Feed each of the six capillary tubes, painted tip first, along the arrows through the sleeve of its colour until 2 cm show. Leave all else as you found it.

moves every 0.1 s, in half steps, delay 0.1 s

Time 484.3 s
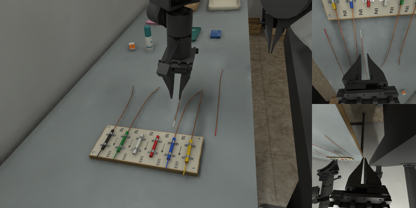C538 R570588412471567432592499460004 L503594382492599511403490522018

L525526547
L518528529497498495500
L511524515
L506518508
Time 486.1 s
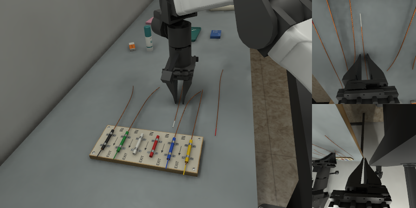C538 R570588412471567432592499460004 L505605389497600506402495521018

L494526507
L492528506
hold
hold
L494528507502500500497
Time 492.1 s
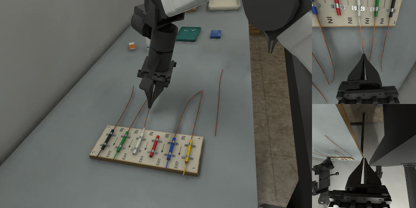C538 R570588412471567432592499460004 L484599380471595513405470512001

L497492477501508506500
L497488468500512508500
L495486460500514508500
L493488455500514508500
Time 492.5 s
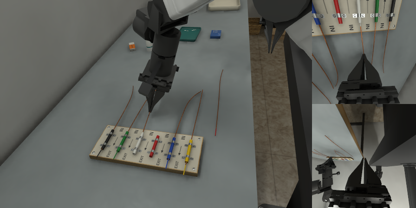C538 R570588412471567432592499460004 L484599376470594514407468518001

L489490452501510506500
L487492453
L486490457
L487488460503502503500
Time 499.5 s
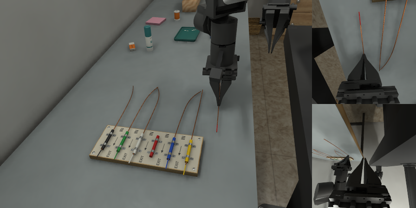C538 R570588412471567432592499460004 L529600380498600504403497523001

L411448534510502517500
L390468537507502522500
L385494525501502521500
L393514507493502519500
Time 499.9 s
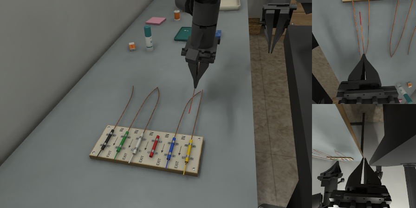C538 R570588412471567432592499460004 L512590387486598512404483523000

L414522489492502515500
L437524480
L458522477499500506500
L477522478
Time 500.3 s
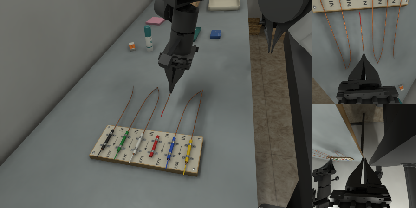C538 R570588412471567432592499460004 L498593386479597510406477524000

L490522475
L497506481
L493490494
hold
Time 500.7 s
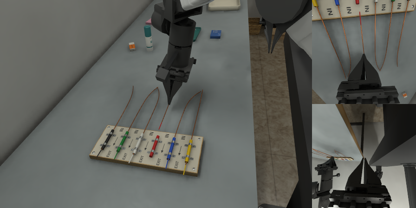C538 R570588412471567432592499460004 L497599382479597508406478524000

hold
L491478502
hold
hold
hold
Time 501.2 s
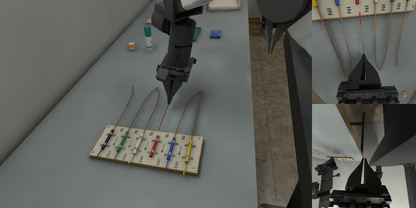C538 R570588412471567432592499460004 L497599382479597509406477524000

L491492496504494499500
L492500492508488494500
L492502492508486492500
L492500492508490494500
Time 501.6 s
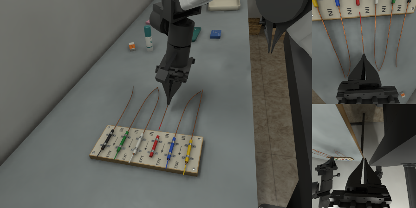C538 R570588412471567432592499460004 L497599381480598509405479521000

L493498494505492495500
L495498497
hold
hold
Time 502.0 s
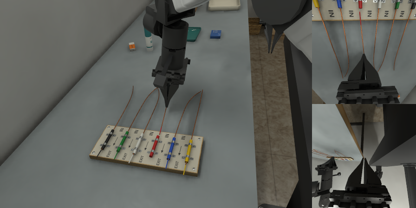C538 R570588412471567432592499460004 L495600380483598511403481516000

hold
L496498499502500499500
L494498499502502499500
L494498499
L495498497
L493498494502496500500
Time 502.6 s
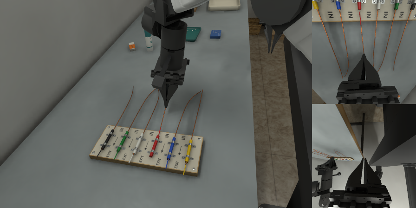C538 R570588412471567432592499460004 L495600380483598511403482517000

L490498491502492500500
L490496491502490499500
L491494494
hold
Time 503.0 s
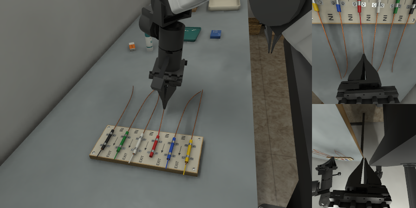C538 R570588412471567432592499460004 L493600378483598511403482513000

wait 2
L496492499502498500500
L497492497501500502500
L498490491501504504500
L498490481502510507500
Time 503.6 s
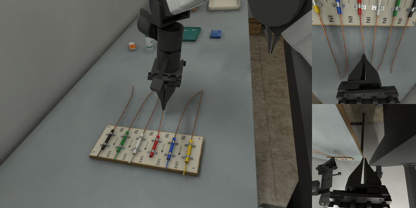C538 R570588412471567432592499460004 L493600378483598511403482513000

L499486471502514509500
L496482466503514511500
L491482463503512511500
L485486459504508509500
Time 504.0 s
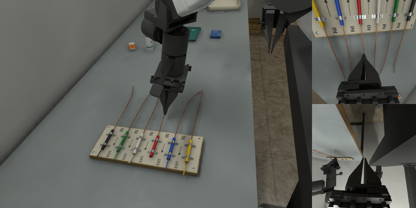C538 R570588412471567432592499460004 L494600372480597512405478521000

L484490457
L482490456
L481490458503502503500
L485488461503502503500
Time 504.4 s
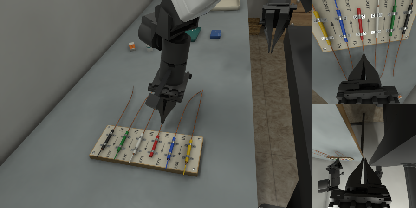C538 R570588412471567432592499460004 L492600364479597512406476523000

L487488468
L489490477
L491490485
L494490492
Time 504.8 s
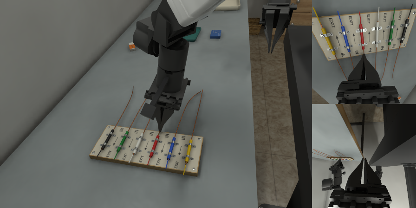C538 R570588412471567432592499460004 L490600358479597512406476524000

hold
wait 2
L496488501503502503514
hold
L496490501
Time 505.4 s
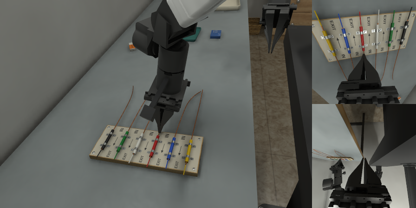C538 R570588412471567432592499460004 L490600357479597512406476524001

hold
L493488502503500503500
hold
hold
L496476501
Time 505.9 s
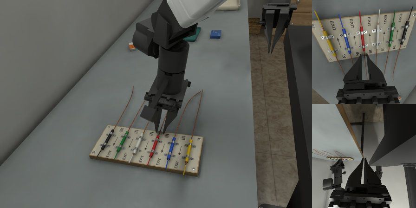C538 R570588412471567432592499460004 L490600357479597512406477524014

L499466496
L507452479502500500500
L514442458501498496500
L523436423496492491500
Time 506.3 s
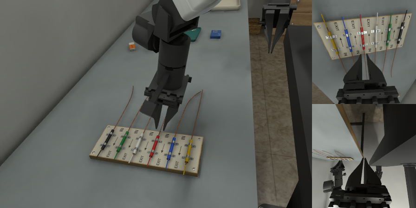C538 R570588412471567432592499460004 L491595355479597513406476523014

L532438397495486488540
L542446379493484486540
L550454372492482484540
L561462377494482484525
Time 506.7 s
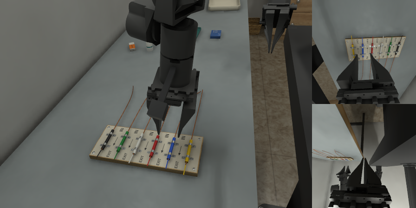C538 R570588412471567432592499460004 L496584336485599507402484515046

L570464381494480484500
L583468387496480484500
L587474396496482484500
L581484413498484485500
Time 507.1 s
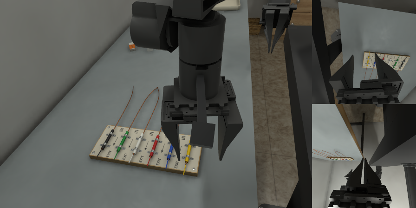C538 R570588412471567432592499460004 L509578314494600502400494503060

L565492436499488487500
L545496460500492492500
L529498476
hold
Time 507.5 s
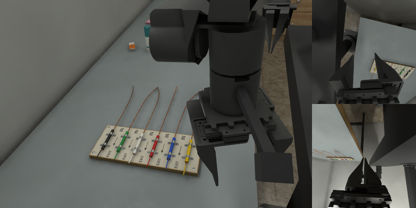C538 R570588412471567432592499460004 L519576303500600500400500495060

L510500494500500498500
hold
hold
hold
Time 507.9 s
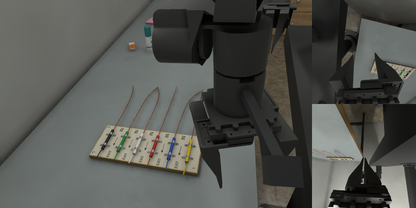C538 R570588412471567432592499460004 L519576302500600499400500495060

hold
hold
hold
hold
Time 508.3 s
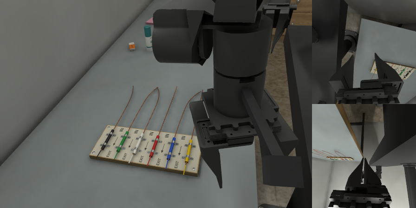C538 R570588412471567432592499460004 L519576302500600500400500495060

done
